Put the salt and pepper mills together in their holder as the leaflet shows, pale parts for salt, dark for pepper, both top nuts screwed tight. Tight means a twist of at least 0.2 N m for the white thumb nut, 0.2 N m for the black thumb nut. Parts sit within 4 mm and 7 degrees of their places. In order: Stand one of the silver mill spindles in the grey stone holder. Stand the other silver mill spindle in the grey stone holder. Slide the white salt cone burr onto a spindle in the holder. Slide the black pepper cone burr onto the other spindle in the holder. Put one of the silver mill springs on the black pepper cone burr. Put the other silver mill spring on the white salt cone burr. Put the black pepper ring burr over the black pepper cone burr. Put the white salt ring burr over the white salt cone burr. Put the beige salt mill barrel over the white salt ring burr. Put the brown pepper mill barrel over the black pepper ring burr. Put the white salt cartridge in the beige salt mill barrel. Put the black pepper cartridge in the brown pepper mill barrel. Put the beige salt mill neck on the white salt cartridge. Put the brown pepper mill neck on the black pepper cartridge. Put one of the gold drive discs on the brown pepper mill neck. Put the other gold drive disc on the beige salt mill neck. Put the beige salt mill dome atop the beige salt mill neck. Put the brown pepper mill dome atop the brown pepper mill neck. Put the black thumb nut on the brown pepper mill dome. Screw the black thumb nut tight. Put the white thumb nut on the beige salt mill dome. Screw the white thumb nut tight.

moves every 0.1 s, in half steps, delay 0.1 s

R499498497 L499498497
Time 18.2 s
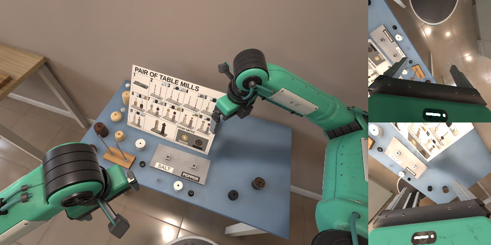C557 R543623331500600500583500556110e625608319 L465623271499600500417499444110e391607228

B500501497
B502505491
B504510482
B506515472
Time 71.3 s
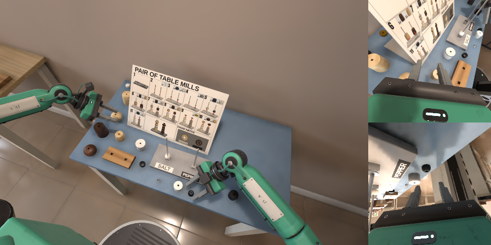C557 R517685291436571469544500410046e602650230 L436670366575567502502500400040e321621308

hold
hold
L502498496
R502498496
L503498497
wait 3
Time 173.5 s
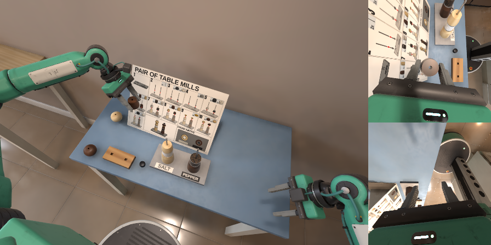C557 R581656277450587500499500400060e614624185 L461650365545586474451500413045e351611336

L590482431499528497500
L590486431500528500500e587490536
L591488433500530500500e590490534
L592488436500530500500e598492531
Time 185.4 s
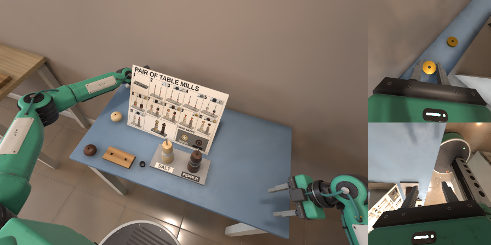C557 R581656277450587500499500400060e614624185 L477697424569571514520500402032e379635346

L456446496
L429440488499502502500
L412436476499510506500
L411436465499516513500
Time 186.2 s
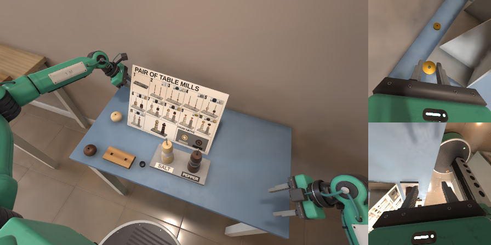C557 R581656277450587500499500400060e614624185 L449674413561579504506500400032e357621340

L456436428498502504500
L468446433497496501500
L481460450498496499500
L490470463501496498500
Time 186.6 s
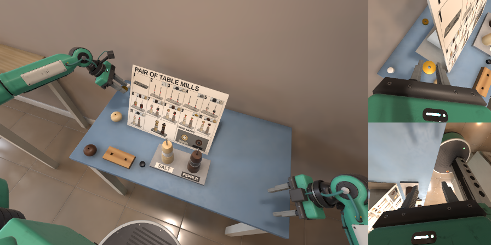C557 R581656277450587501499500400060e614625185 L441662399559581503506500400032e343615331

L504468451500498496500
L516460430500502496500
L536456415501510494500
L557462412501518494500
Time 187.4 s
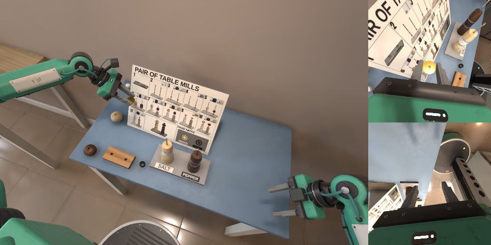C557 R581656277450587500499500400060e614624185 L458650371563577492488500401032e339611328

L593488430500534496500
L594490430500534496500e575496547
L596490431500534496500e584494546
L594490432498534495500e588498544
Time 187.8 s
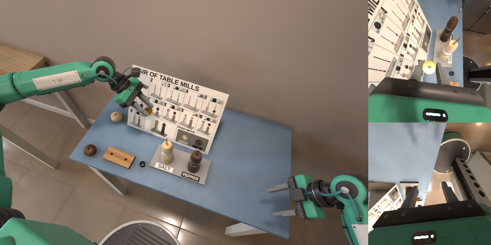C557 R581656277450587500499500400060e614624185 L478648356562575476464500407032e353611337

L592490431498534495500
L591490433498534495500
L591492433497534497500
L591490433497534497500
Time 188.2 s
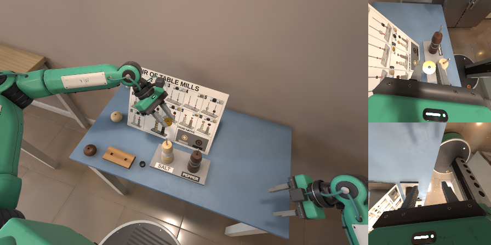C557 R581656277450587500499500400060e614624185 L498646342556573460442500418032e371612346

L588490434497532497500e611506521
L582490438497530497500e610504514
L562492453499524497500e584502507
L541496468499516497500
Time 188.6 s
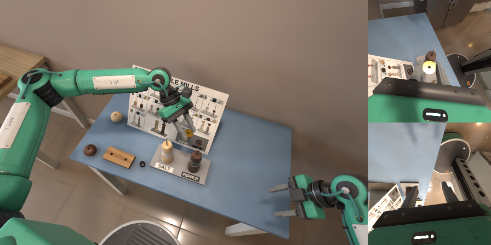C557 R581656277450587500499500400060e614624185 L516645329546571447425499434032e394613351

L517496486
hold
hold
hold
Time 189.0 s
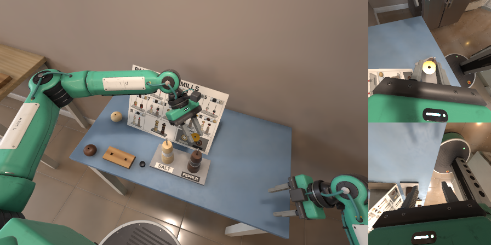C557 R581656277450587500499500400060e614624185 L520644327544571445422500437032e401613351

hold
hold
hold
L496498500
hold
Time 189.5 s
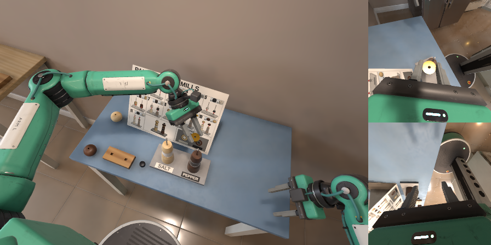C557 R581656277450587501499500400060e614624185 L520644327544571445422500437032e401613351

hold
hold
L501498487
L505498474
L510498458
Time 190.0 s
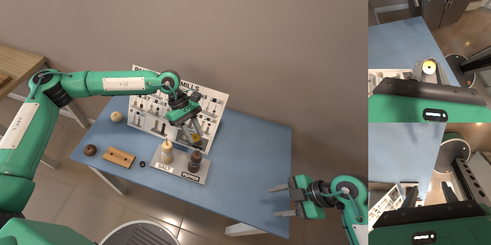C557 R581656277450587500499500400060e614624185 L520644325544571445422500437032e401613351

L511500450
L507506464
L502514481
L500516496
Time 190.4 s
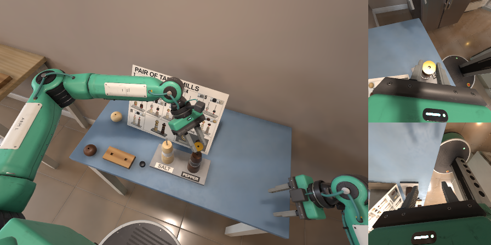C557 R581656277450587501499500400060e614624185 L523645318544571445422500437032e404613351

L499514497
hold
L496502498
hold
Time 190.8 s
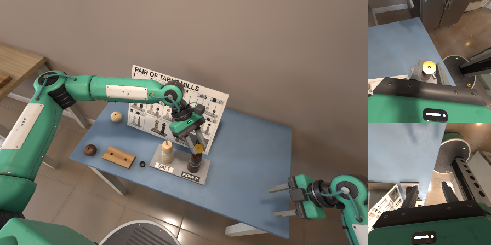C557 R581656277450587500499500400060e614624185 L523648317544571445422500437032e404614351

hold
L496510498
L496524498
L498540499
L498544499
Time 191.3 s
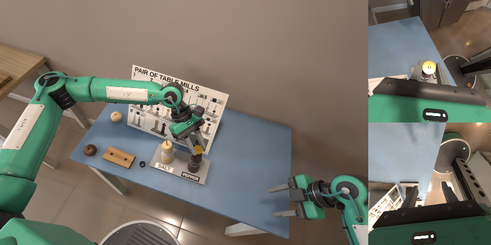C557 R581656277450587501499500400060e614624185 L523651317544571445422500437032e404616351

L498538499e503518499
L496524498e504506500
L496510498
hold
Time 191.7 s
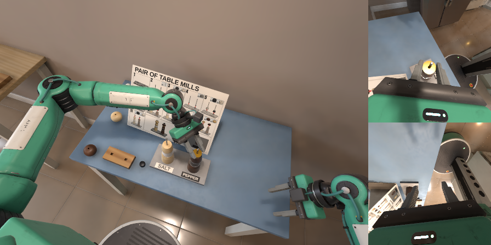C557 R581656277450587500499500400060e614625185 L523659317544571445422500437032e404619351

hold
hold
L498500499500500500516
hold
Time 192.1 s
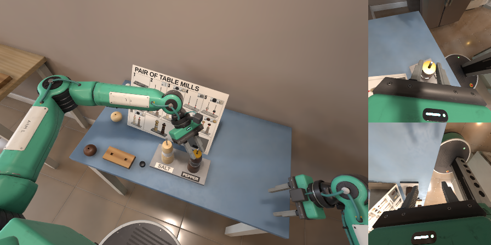C557 R581656277450587501499500400060e614625185 L523659317544571445422500437034e404619351

hold
hold
L496496500
L487492510
L479488523
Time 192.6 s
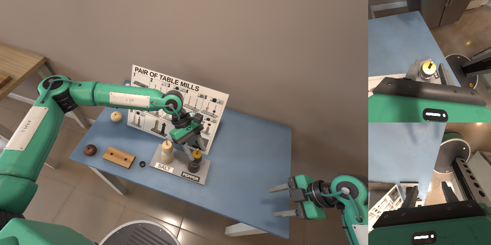C557 R581656277450587501499500400060e614625185 L523659317544571445422500437048e404619351

L462484546501498498500
L447482566500494500504
L435490578502484501500
L431500576502478501500
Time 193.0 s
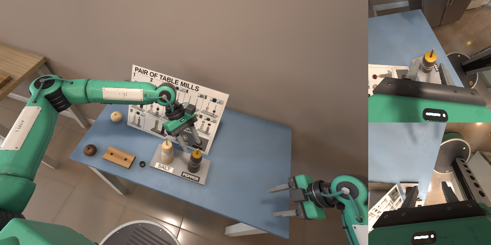C557 R581656277450587501499500400060e614625185 L516656326545571446423500436052e396619351

L430502559504478502500e428490490
L435498537503484503500
L450494519503490503500
L459498513501492503500
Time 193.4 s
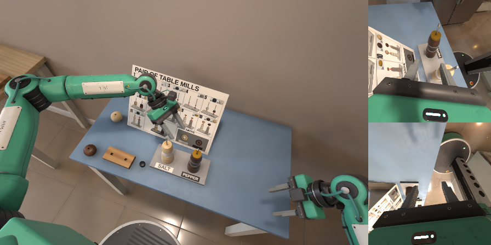C557 R581656277450587501499500400060e614624185 L502656339552572454433500426052e381617349

L447502516501488503500
L425508521501482503500
L406512524500478500500
L398516522500474500500e401502456
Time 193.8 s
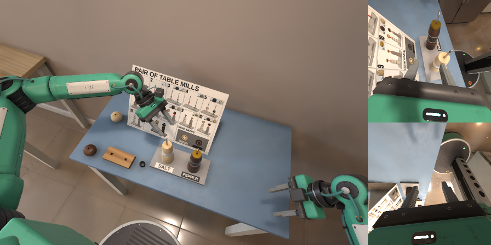C557 R581656277450587500499500400060e614624185 L491657343554574460440500420052e368617345

L397518524500474500500e400498449
L399520525500474500500e403498443
L399522525500474500500
L399522525500474500500
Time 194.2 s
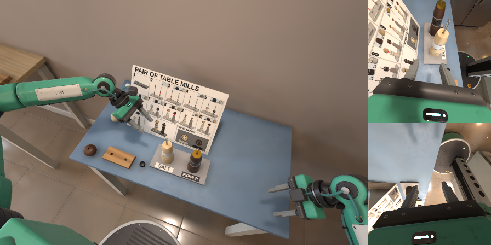C557 R581656277450587501499500400060e614625185 L467662349562573472459500409052e342617330

L397522524498474499500
L397524524498474499500
L402524524501476498500
L409524523501476498500
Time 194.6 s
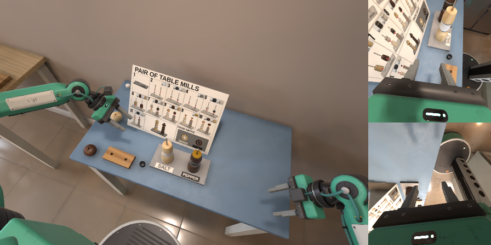C557 R581656277450587501499500400060e614625186 L449666354567572482475499403052e329618319

L432518516500482500500
L455510508500488500500
L479504504
L493500501
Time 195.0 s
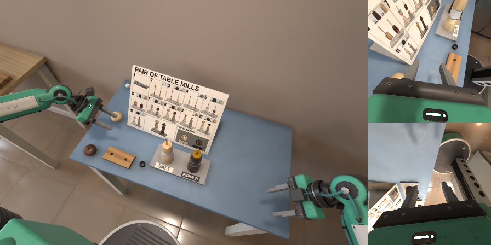C557 R581656277450587500499500400060e614625186 L433670358569572492488500401052e320617307

hold
hold
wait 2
L502498496
hold
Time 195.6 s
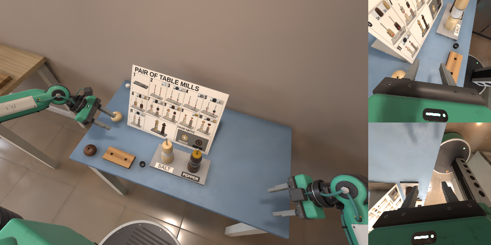C557 R581656277450587500499500400060e614625186 L433670358569572492488500401052e320617307

hold
hold
B502503498
B509511493
B519523486
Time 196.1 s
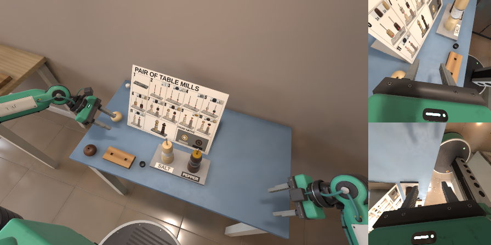C557 R581656277450587501499500400060e614625186 L434670358569572492488500401052e320617307

B528534480
B535541476
B538545473
B538545473
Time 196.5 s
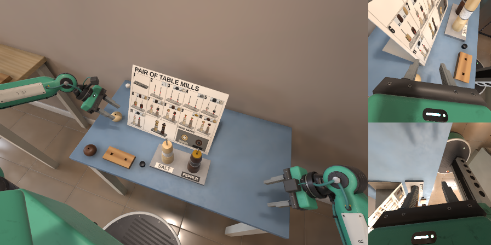C557 R578656285450587503494500400060e606625193 L435670374569572488483500401052e319617329

B534540475
B528533480
B519523486
B509511493
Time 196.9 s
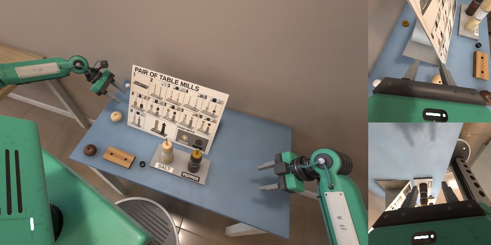C557 R574656297451587506487500401060e596625201 L438671395568572483476500403052e319617358

hold
hold
hold
hold
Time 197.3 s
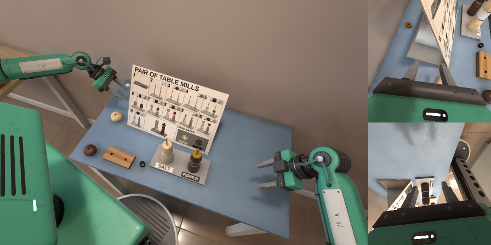C557 R574656297451587508485500401060e595625203 L439670397567572483475500403052e320617363

L509504515500500500503
R499498497 L522504525500498500500
L543508546499498502496
L560514562499496502500
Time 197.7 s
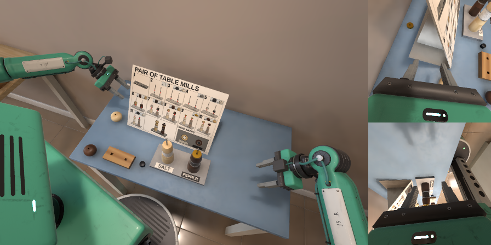C557 R574656298451587507485500401060e595625203 L441671401567572483475500403055e322618366

L575522566502496501500
L582526561502494501500
L583524546e584510557
L577520528
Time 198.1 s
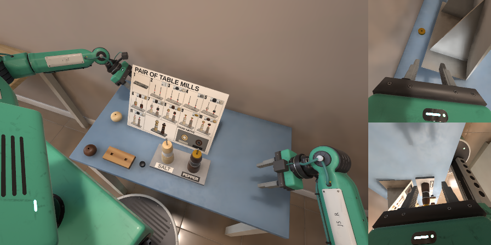C557 R574656298451587507485500401060e595625203 L456675414567573484478499403051e337621378

L560514513501498498500
L545512502
L551514499
L567522497
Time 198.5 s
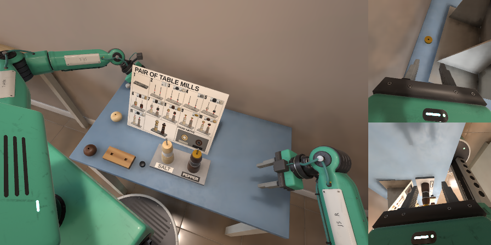C557 R574656298451587507485500401060e595625203 L469679418567572485479499402051e348623385

L576528492
L571528488501502498500
L555522485501504498500
L536514488
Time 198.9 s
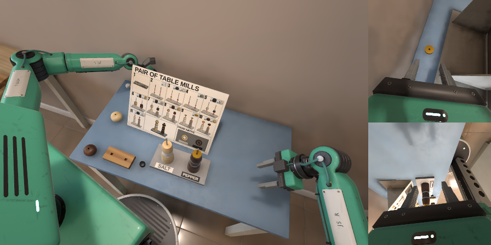C557 R574656298451587507485500401060e595625203 L484684417567572484478500402051e361626390

L517506492
hold
hold
hold
L511506494
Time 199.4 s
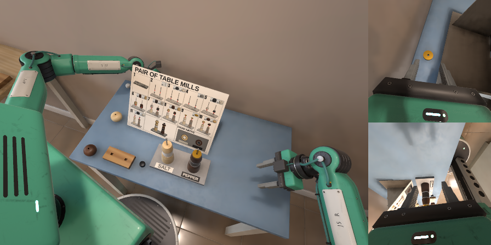C557 R574656298451587507485500401060e595625203 L489687415568572484477500403051e365628392

L526514492
L541522487
L547524488
L542528488
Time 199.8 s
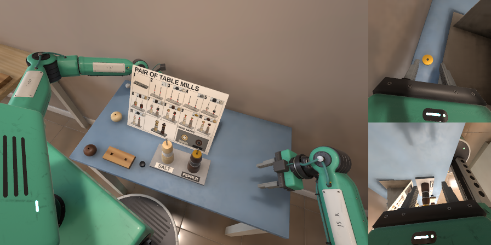C557 R574656298451587507485500401060e595625203 L496690413568572484477500403051e370629393

L532528492
L518528495
L507524499
L503514499
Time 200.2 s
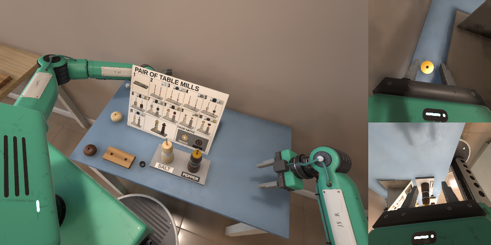C557 R574656298451587507485500401060e595625203 L502696412568572484477500403051e377632394

hold
hold
L498500499500500500467
hold
hold
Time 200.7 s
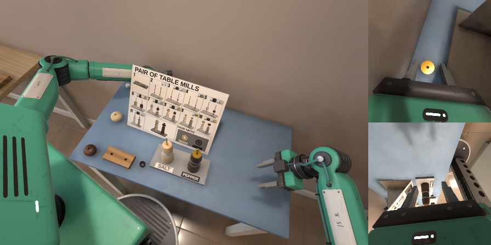C557 R574656298451587507485500401060e595625203 L502697412568572484477500403045e377633394

hold
hold
hold
L495482498e497486501
L486466498
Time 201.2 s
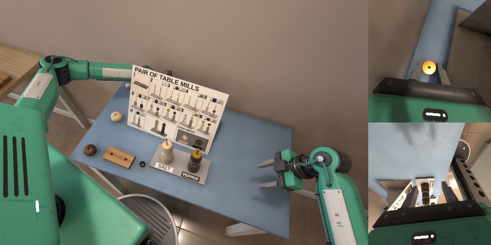C557 R574656298451587507485500401060e595625203 L502697412568572484477500403033e377633394

L457458507501502498500
L429466512499506497500
L403468520497506497500
L394470521499506497500
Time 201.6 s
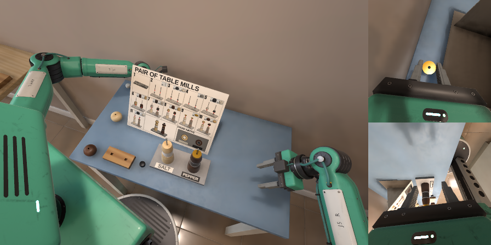C557 R574656298451587507485500401060e595625203 L494691414568571483476500403033e369630392

L392460517499508497500
L397446511499512497500
L403434503499512497500
L411428498500514500500e442466474
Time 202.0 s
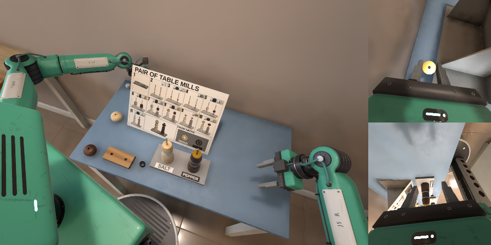C557 R574656298451587507485500401060e595625203 L472683417568570479470500405033e352628386

L427432496500512500500
L444442493500510500500
L458454492500508500500
L463456490500508500500
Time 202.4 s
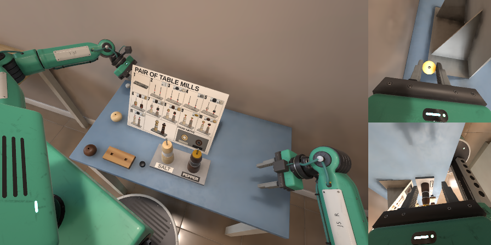C557 R574656298451587507485500401060e595625203 L457670417567570473463500407033e341622381

L456442480500512500500
L445426467500518500500
L444418444500524500500
L455424425499528502500
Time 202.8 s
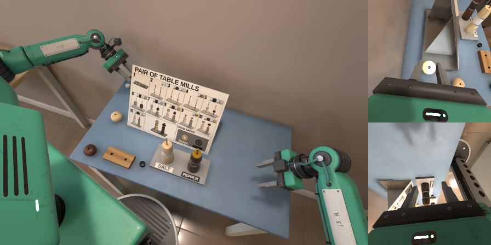C557 R574656298451587507485500401060e595625203 L447658413564570468455501411033e334619376

L474440421499528502500
L491460426499524502500
L502476437500518500500
L507484446500514500500
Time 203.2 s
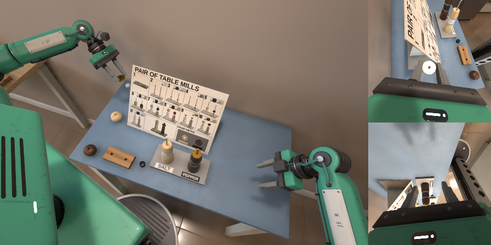C557 R574656298451587507485500401060e595625203 L441646398557570457440500420033e330617373

L519484434500516500500
L532482414500518500500e519492517
L548486403500518500500e528492526
L559490402500516500500e543494530
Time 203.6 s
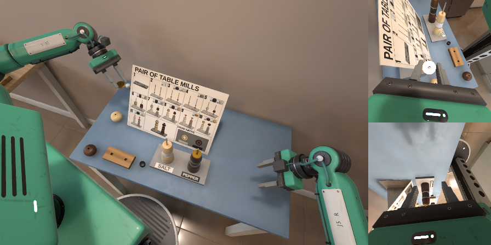C557 R574656298451587507485500401060e595625203 L445643384551570451431500428033e331616374

L570494406500514500500e558500541
L576498413500512500500e568496544
L579502415500508500500
L582502418500506500500
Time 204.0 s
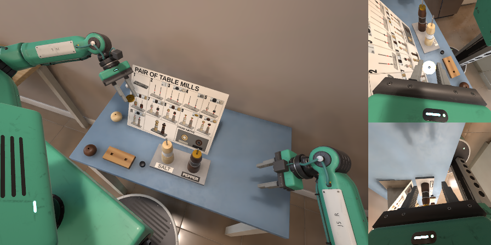C557 R574656298451587507485500401060e595625203 L461642363545571446423500436033e346615384

L585504422500506500500
L586506425
L585506426501504498500e603488535
L581506431501504498500e603486529
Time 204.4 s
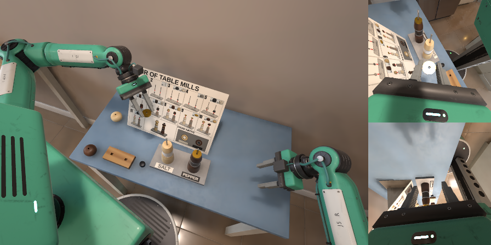C557 R574656298451587507485500401060e595625203 L477643349542572444421499439033e361615391

L563504447e586492519
L540502465500500500500
L516498483
L504498495
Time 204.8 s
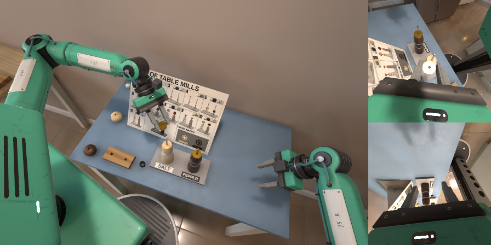C557 R574656298451587507485500401060e595625203 L491644337541572444420499440033e378612395

hold
hold
hold
hold
L496500500
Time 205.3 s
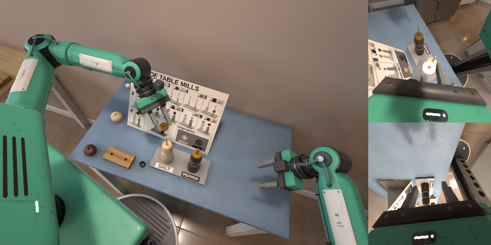C557 R574656298451587507485500401060e595625203 L492644337541572444420500440033e379612395

hold
L496500500
hold
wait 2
L501498487
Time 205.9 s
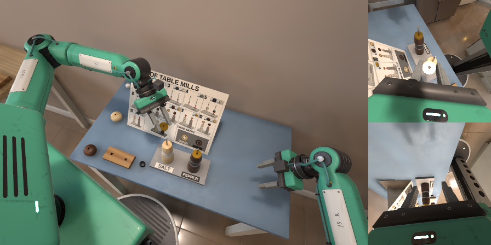C557 R574656298451587507485500401060e595625203 L491645337541572444420500440033e379612395

L505500474
L509502456
L511504450
L508508462
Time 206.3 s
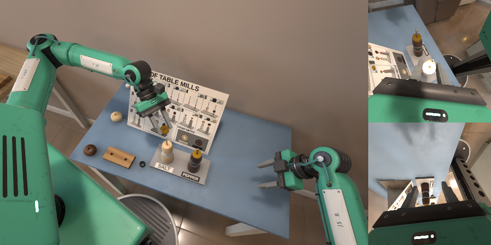C557 R574656298451587507485500401060e595625203 L493645331541572444420500440033e384612396

L503514479
L499516493
L496514498
hold
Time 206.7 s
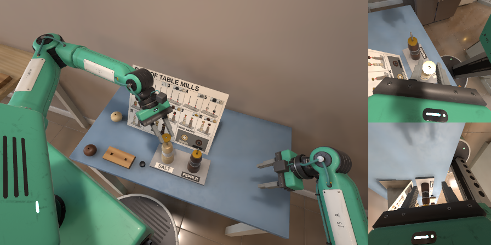C557 R574656298451587507485500401060e595625203 L494648327541572444420500440033e386612396

hold
L498498499
hold
L498502499
L498512499
